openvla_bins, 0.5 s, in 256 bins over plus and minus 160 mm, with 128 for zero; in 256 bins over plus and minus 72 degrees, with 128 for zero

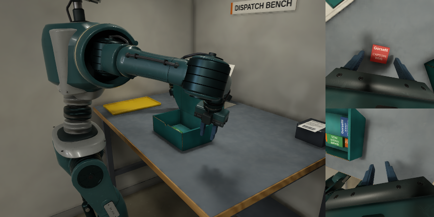R 168 96 909, -4 82 57, 83 35 -44, 31. L 113 -19 1469, 29 91 29, -15 34 -93, 85. Base. Camera 519, -3 -94 -33

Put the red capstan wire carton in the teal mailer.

128 128 128 128 128 128 71 133 147 135 128 127 128 197 128 128 128
